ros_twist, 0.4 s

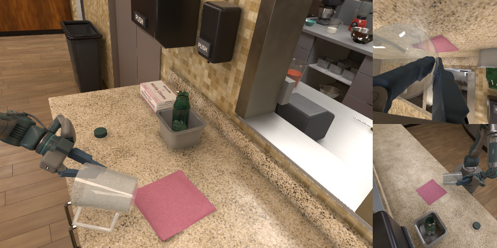R 385 190 108, 73 -48 -49, 62 76 20, 3. Camera 304 -372 668, 44 69 -57, 87 -48 9

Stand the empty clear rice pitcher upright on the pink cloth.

twist: {linear: {x: 0.067, y: -0.033, z: 0.070}, angular: {x: 0.49, y: 0.25, z: -0.30}}
gripper: {position: 0.000}
